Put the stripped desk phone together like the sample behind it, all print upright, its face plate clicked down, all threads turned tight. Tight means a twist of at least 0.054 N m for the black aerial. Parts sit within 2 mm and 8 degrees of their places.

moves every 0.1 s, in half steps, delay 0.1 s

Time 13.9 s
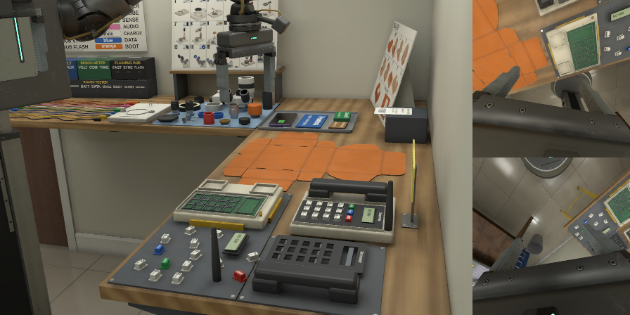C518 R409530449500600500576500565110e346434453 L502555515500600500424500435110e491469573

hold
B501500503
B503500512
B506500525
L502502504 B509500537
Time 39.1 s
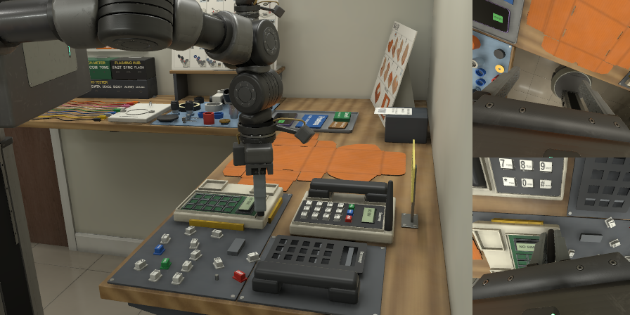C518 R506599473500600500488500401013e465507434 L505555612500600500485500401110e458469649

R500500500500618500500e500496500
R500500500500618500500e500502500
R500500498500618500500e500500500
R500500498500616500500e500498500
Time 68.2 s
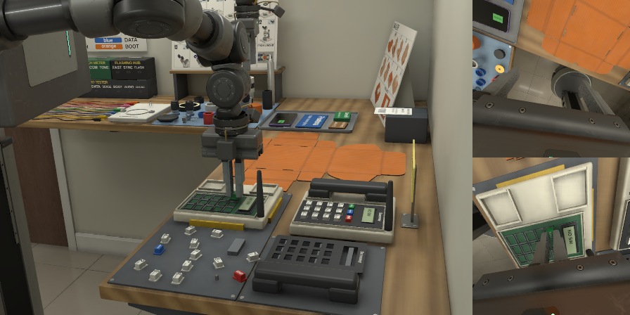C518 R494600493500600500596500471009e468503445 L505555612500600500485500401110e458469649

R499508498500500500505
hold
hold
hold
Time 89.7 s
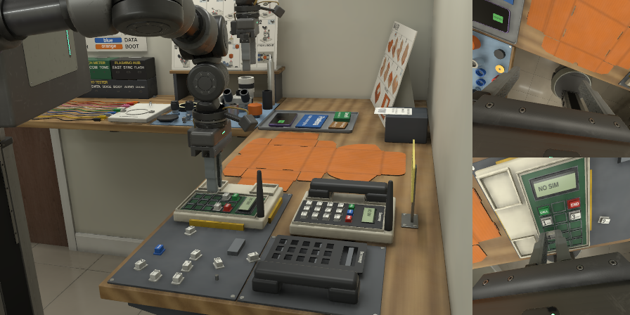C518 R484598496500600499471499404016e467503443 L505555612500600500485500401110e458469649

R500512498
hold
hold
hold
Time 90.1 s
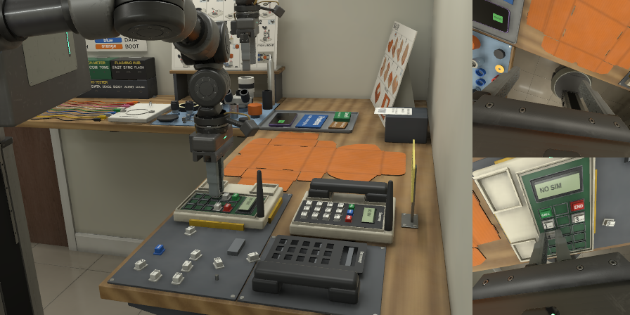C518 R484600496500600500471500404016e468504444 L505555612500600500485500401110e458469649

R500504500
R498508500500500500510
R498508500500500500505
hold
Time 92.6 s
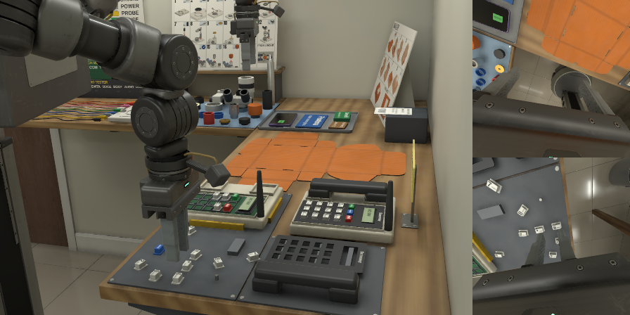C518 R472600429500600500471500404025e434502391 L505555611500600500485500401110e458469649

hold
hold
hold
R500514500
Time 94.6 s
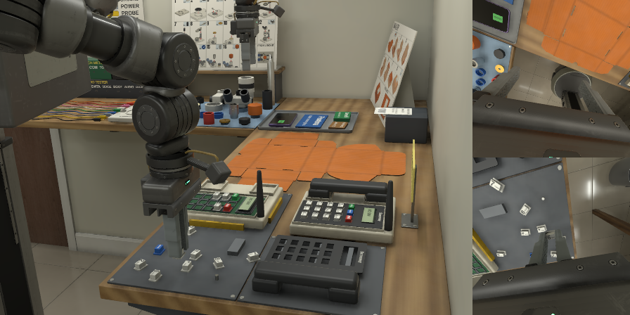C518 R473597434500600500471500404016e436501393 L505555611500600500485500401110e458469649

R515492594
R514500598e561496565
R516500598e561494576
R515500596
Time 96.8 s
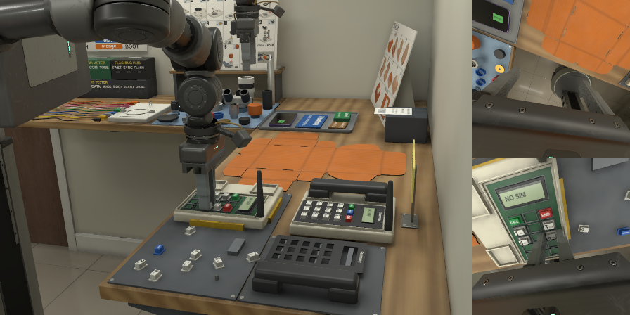C518 R481602484500600500471500404021e464504433 L505555612500600500485500401110e458469649

R500490500
R501480494500504500500
R513476472500516500500
R527478447500532500500
R539488421500544500500
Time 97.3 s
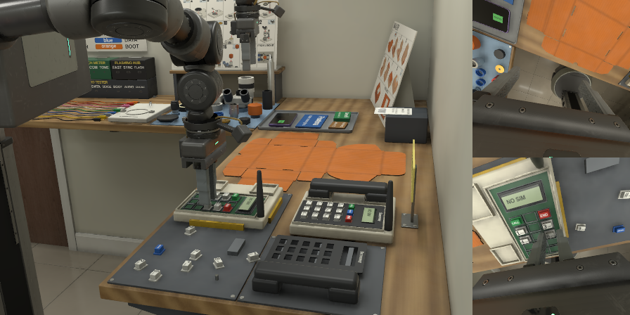C518 R482598482500600500466500406021e463502430 L505555612500600500485500401110e458469649

R546496406500552500500
R550500399500554500500
R550502399500554500500
R547506402500554500500e479506464
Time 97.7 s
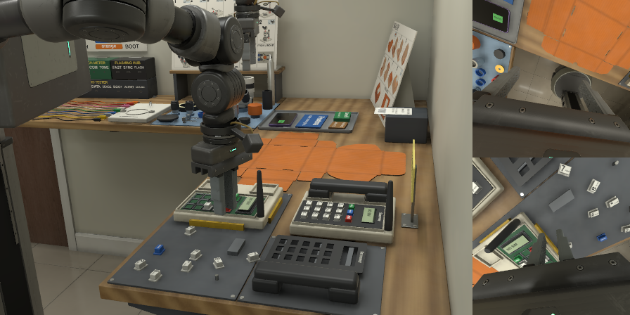C518 R491597463500600500435500424021e458502419 L505555611500600500485500401110e458469649

R544514408500552500500
R531526435499540498500
R519534463499530498500
R509522488
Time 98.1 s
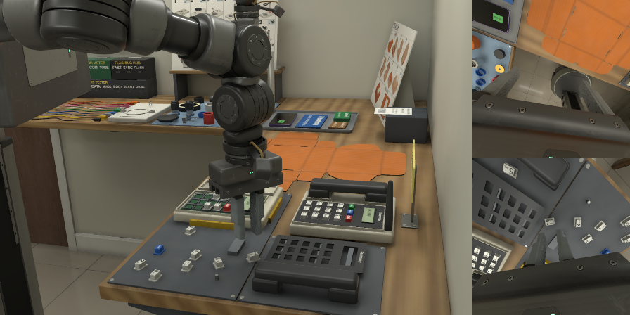C518 R500600444500600500412500453021e454505413 L505555612500600500485500401110e458469649

R502508499500504500500
hold
hold
R498514500
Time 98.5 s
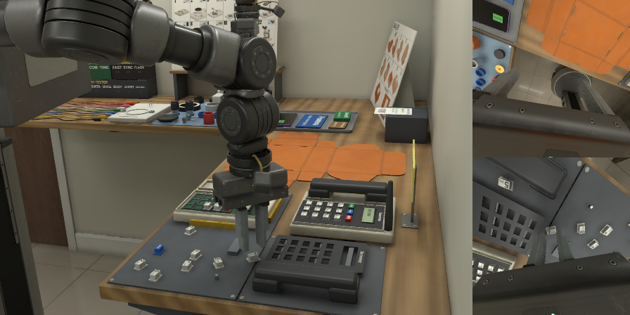C518 R501603443500600500409500459021e455508413 L505555612500600500485500401110e458469649

R498528500
R500524500
hold
R500500502
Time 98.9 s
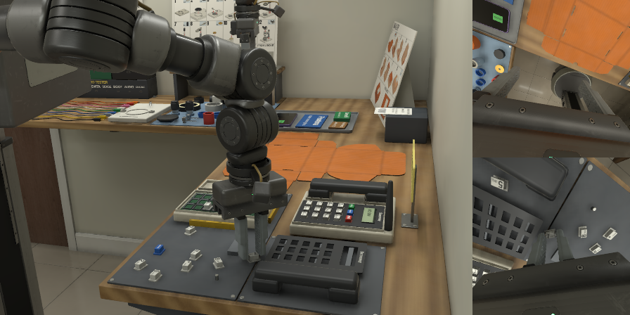C518 R501607442500600500409500459021e455510413 L505555611500600500485500401110e458469649

R498500501500500500492
hold
hold
hold
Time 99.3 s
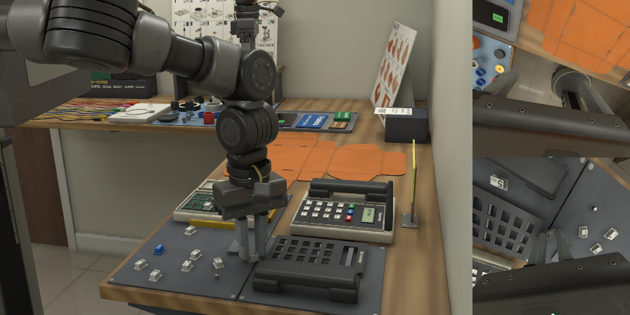C518 R501607443500600500409500459016e455511413 L505555612500600500485500401110e458469649

hold
R500496500
R500488500500498500500
R499468506500492500500
R494452515500482500500
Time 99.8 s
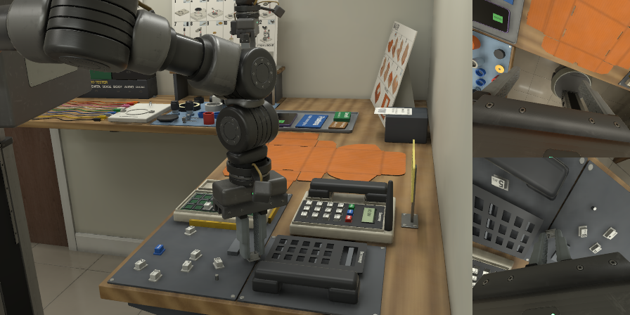C518 R501606443500600500409500458016e455510413 L505555612500600500485500401110e458469649

R482448541500472500500
R472458567500466500500
R466476586500464500500e517474533
R464492594500464500500
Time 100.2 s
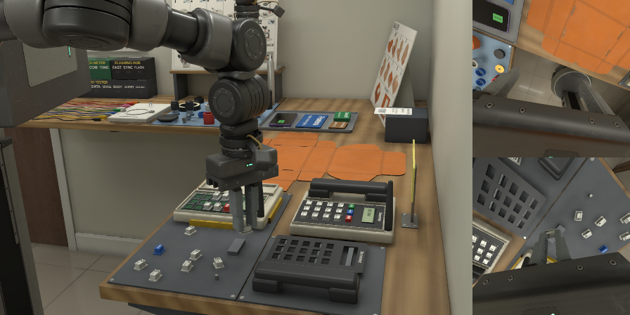C518 R498596451500600500419500442016e455503414 L505555611500600500485500401110e458469649

R462500594500464500500
R462500594500462500500
R461500596500462502500
R461500596500462502500
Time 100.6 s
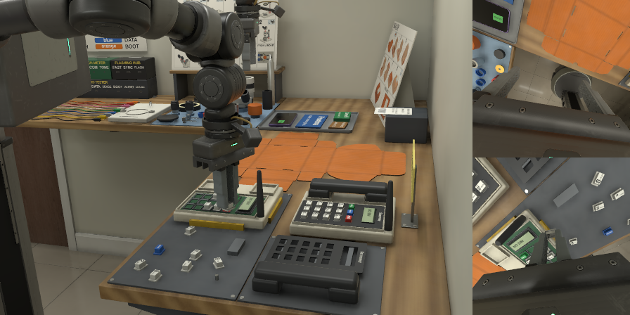C518 R490595471501600500438500422016e460501424 L505555612500600500485500401110e458469649

R464502594500464500500
R465504588502466500500e522498567
R472512569502472500500
R479520546500478500500
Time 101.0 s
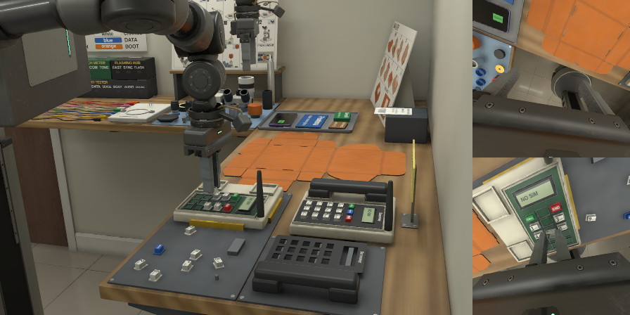C518 R482596491500600500461500408016e466501439 L505556612500600500485500401110e458469649

R488522524500488500500
R498518508
R500510500
R500504498
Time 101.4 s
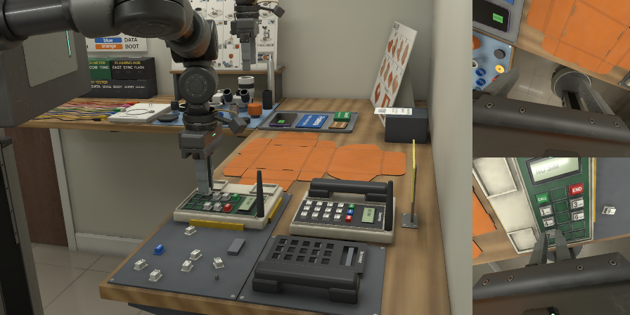C518 R479600498500600500470500404016e468504445 L505555612500600500485500401110e458469649

hold
hold
R498502500
R498504500
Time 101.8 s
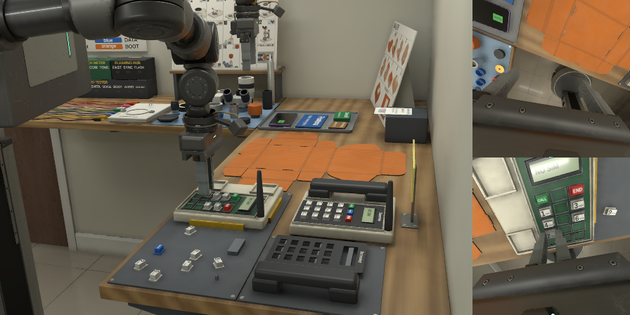C518 R479600498500600500470500405016e468504445 L505555612500600500485500401110e458469649

R498506500
R500506500500500500505
hold
hold
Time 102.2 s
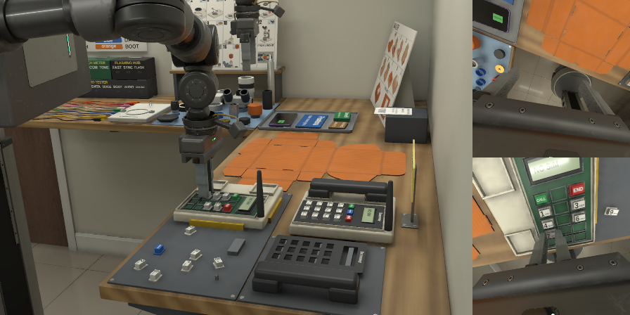C518 R479601498500600500470500405016e468505445 L505555612500600500485500401110e458469649

hold
hold
R500490500
R499480496500500500504
R494478474500506500500
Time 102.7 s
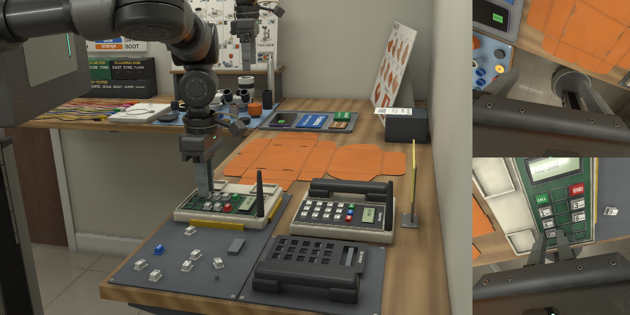C518 R479600498500600500470500405025e468505445 L505555612500600500485500401110e458469649

R487480450500514500500
R485486425500522500500
R482496408500526500500
R481508405500526500500e465502414
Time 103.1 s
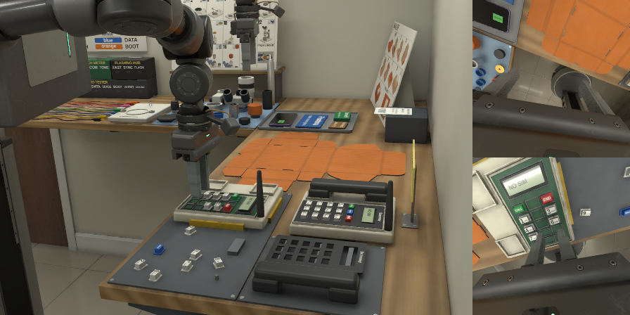C518 R477597486500600500459500409025e465502435 L505555612500600500485500401110e458469649

R481518412500524500500e465506422
R487528442500518502500
R493532470500512502500
R496522489500506500500
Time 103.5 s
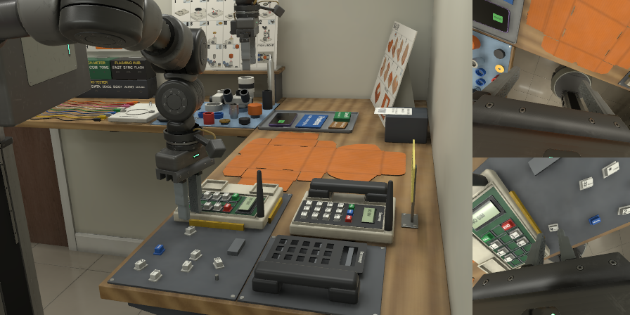C518 R473601470500600500445500416025e458504419 L505555611500600500485500401110e458468649

hold
hold
R500498500
hold
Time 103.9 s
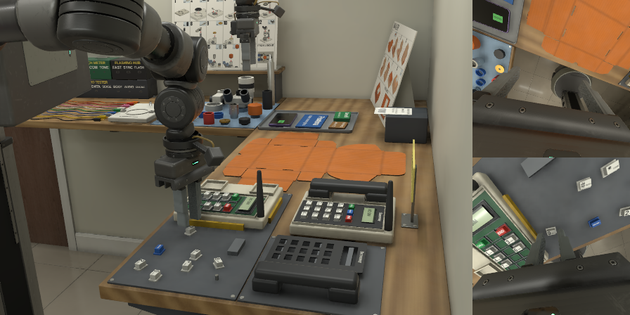C518 R473603469500600500444500417025e458506417 L505555612500600500485500401110e458469649

hold
R500514500
R500526500
R500522500
R500510500
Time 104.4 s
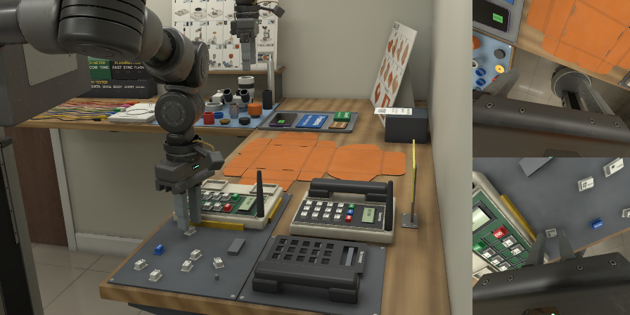C518 R473606469500600500444500417025e458508418 L505555612500600500485500401110e458468649

hold
hold
R500500500500502500488
hold
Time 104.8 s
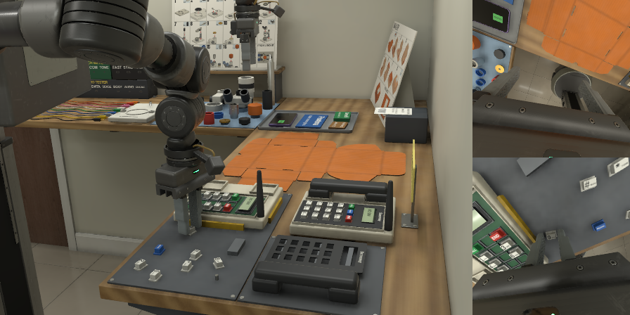C518 R473607469500600500444500417025e458509418 L505555612500600500485500401110e458468649

R500500500500500500500
hold
hold
R498496500
R500486500500498500500
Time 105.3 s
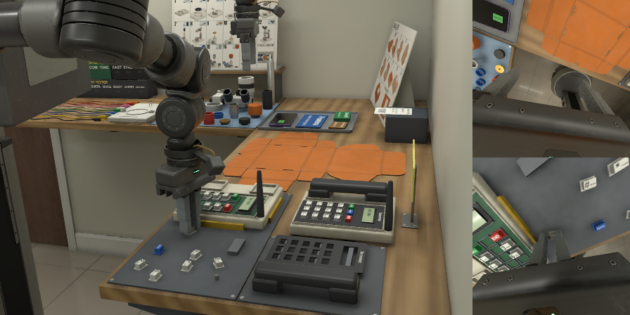C518 R473607469500600500443500418016e458509418 L505555612500600500485500401110e458468649

R501466504500490500500
R503448515500482500500
R506450546500472500500
R512464573500466500500
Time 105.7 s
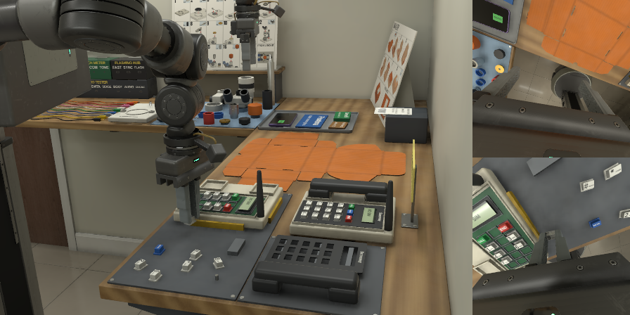C518 R473600470500600500449500414016e458504418 L505555611500600500485500401110e458468649

R512492571500470502500e530490566
R508516553500478502500e524504557
R506524528500488500500e514514530
R503518507
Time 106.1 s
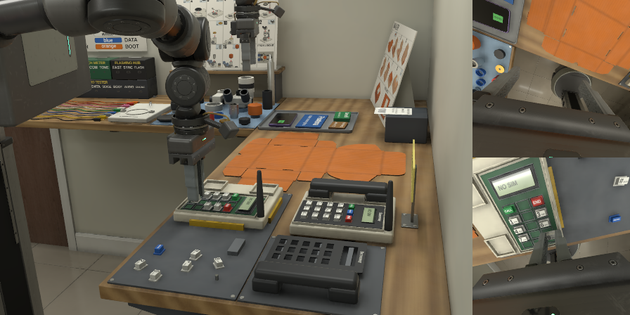C518 R476598484499600500469499405016e464501431 L505556612500600500485500401110e458469649

R499510498
hold
hold
hold
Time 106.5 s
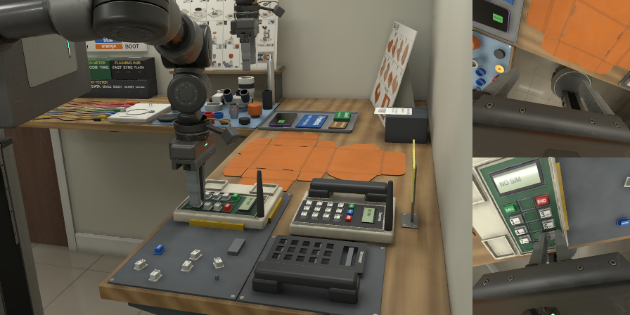C518 R476600485500600500471500404016e464503432 L505555611500600500485500401110e458469649

R500506500
R500510498500500500505
hold
hold
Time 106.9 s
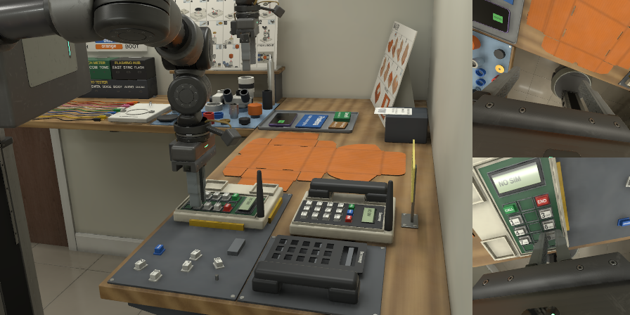C518 R476601485500600500471500404016e464504432 L505555612500600500485500401110e458469649

hold
hold
R500490500
R499482496500500500504
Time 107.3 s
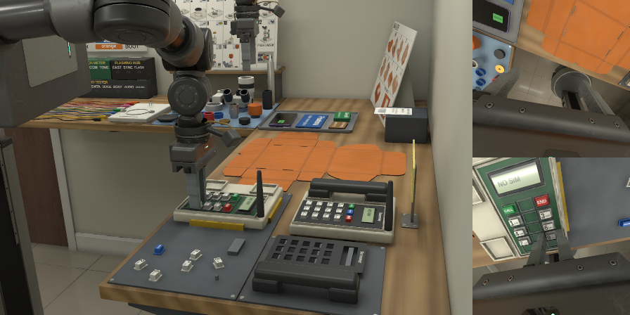C518 R476601485500600500471500404021e464504432 L505555612500600500485500401110e458469649

R499478477
R498480454
R498486428
R496494409
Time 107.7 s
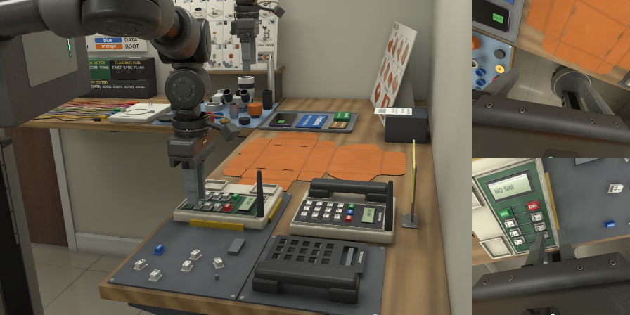C518 R476597478500600500471500404025e462501428 L505555612500600500485500401110e458469649

R496498401e454492422
R498500403e452492425
R498500403e447498426
R497502405e447502434
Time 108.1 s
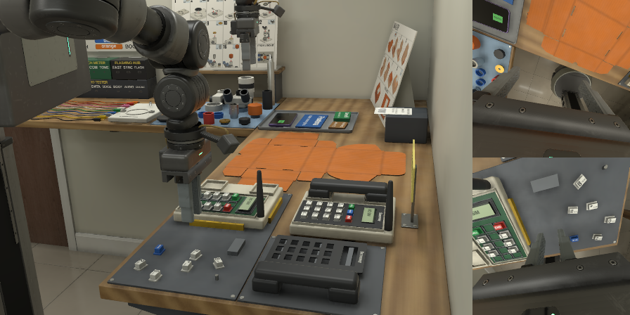C518 R475597457500600500471500404025e453500411 L505555611500600500485500401110e458468649

R496510409e450506441
R497518415e456510451
R499526444
R500530471
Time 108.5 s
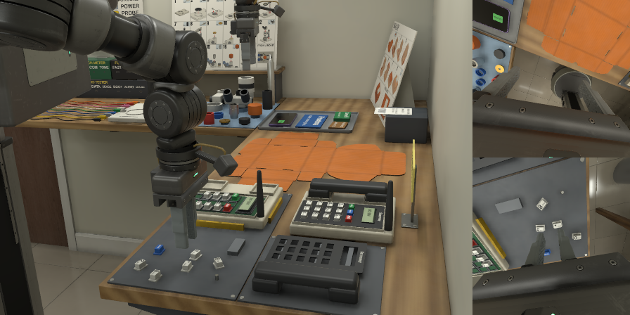C518 R475599439500600500471500404025e442501398 L505555611500600500485500401110e458468649

R500520492
hold
hold
hold
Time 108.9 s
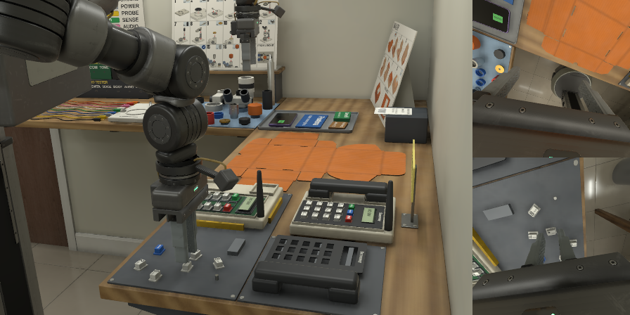C518 R475603437500600500471500404025e440504396 L505556612500600500485500401110e458468649

R500514500
R500528500
R500524500
hold
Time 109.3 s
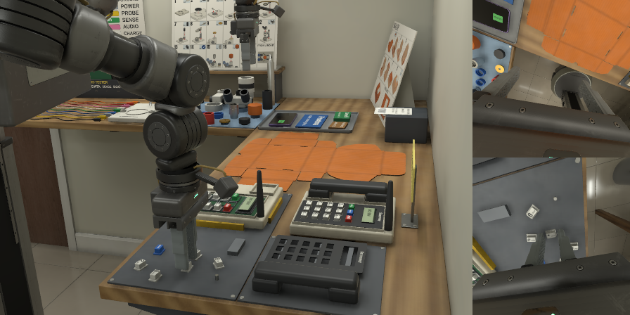C518 R474606437500600500471500404025e441506396 L505555612500600500485500401110e458468649

hold
R498500500500500500488
hold
hold
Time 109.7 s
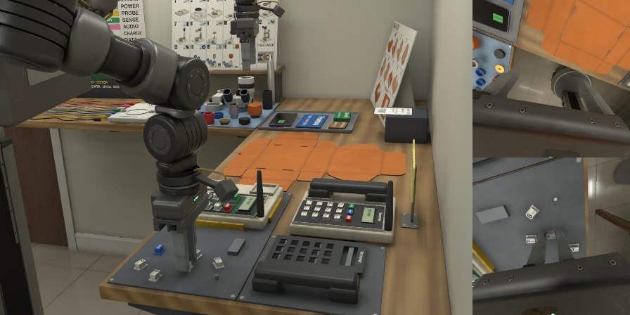C518 R474607437500600500471500404016e441507397 L505555612500600500485500401110e458468649

hold
R500500500
R500496500
R500488502
R500468508
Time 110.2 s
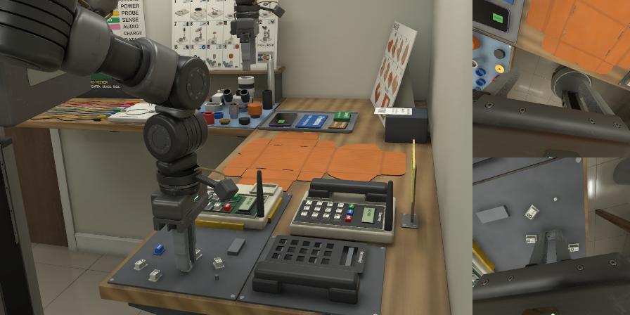C518 R474606437500600500471500404016e441506396 L505555612500600500485500401110e458468649

R500450518
R501450549
R502458581e540468548
R500476598
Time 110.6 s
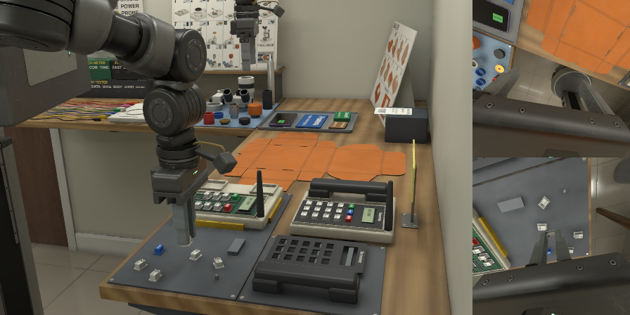C518 R475597444500600500471500404016e442501398 L505555611500600500485500401110e458468649

R500492605
R500500607
R500500607
R500500607e550502585
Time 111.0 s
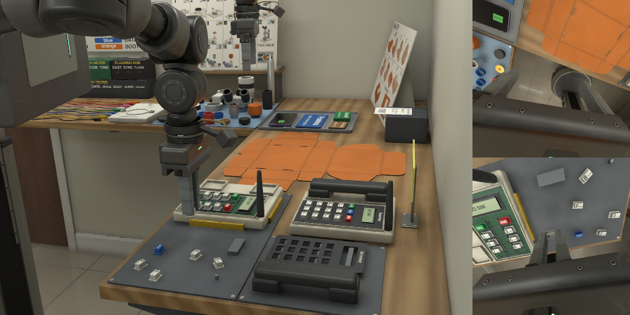C518 R475595466500600499471499404016e454499413 L505555612500600500485500401110e458469649

R500500609e546498593
R500502607e540502593
R501504601e533506588
R500512578
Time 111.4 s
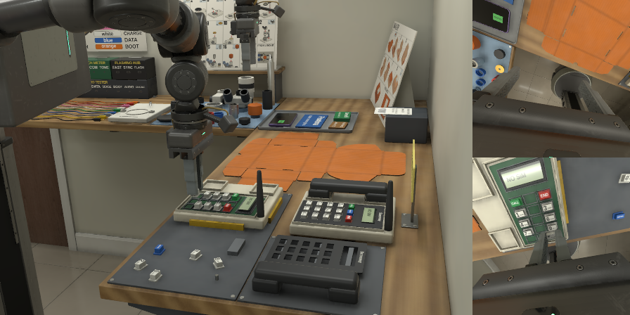C518 R475595489500600500471499404016e464500433 L505556612500600500485500401110e458469649

R500520553
R500522527
R500518508
R500510500
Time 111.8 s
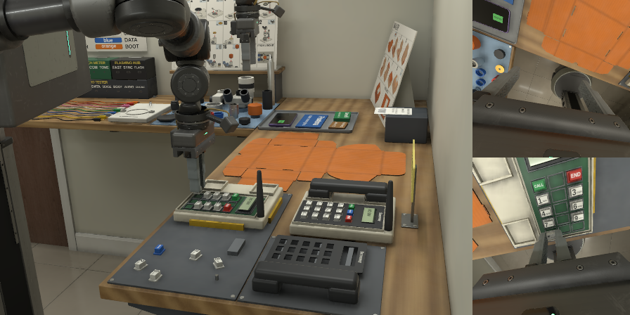C518 R475599499500600500471500404016e468503445 L505555612500600500485500401110e458469649

R500504498
hold
hold
R498502500
R498504500
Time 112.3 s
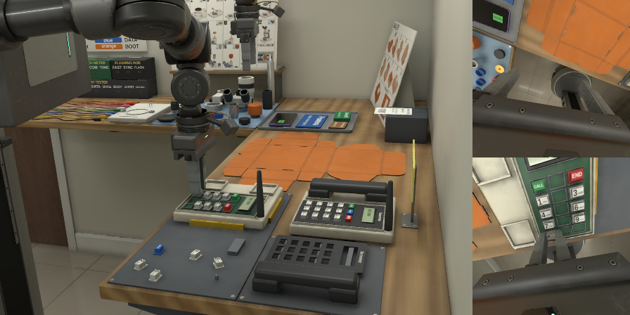C518 R475600499500600500471500404016e468504445 L505555612500600500485500401110e458469649

R498506500
R500506500500500500510
R500504500500500500505
hold
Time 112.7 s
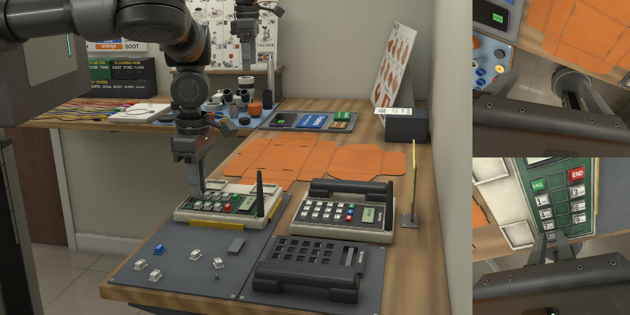C518 R475602499500600500471500404025e468505445 L505555612500600500485500401110e458469649

hold
hold
hold
R500498500
R500490500
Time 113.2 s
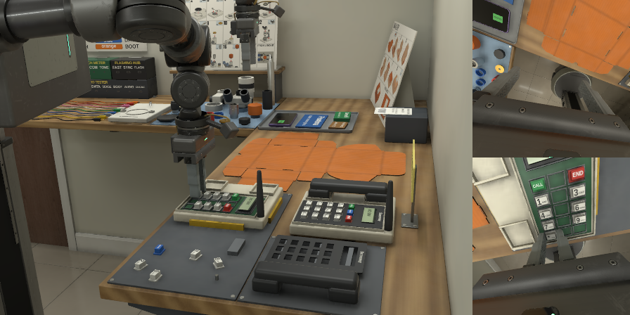C518 R475602499500600500471500404021e468505445 L505555612500600500485500401110e458469649

R499480496500500500504
R500478473500504500500
R502480445500506500500
R504488419500508500500
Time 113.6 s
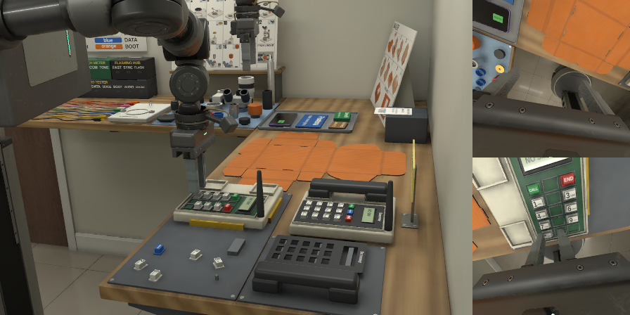C518 R475598496500600500469500405025e467503443 L505555612500600500485500401110e458469649

R505494400500510500500
R504498394500512500500e462492409
R504500394500512500500e457492412
R505500399500510500500e453494417
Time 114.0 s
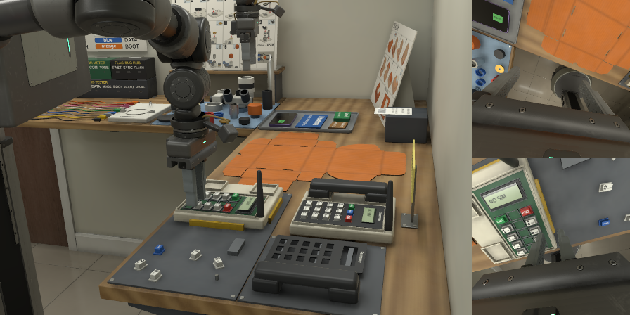C518 R476596474500600500462500408025e461501425 L505555611500600500485500401110e458469649

R505502397500510500500
R505508399500512500500
R503518406500512500500
R503528435498508500500
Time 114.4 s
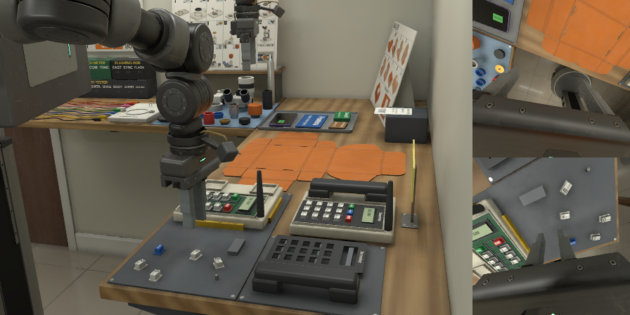C518 R477598453500600501454500411025e450501408 L505555612500600500485500401110e458469649

R502530466498504500500
R501520488
R500508498500502500500
hold
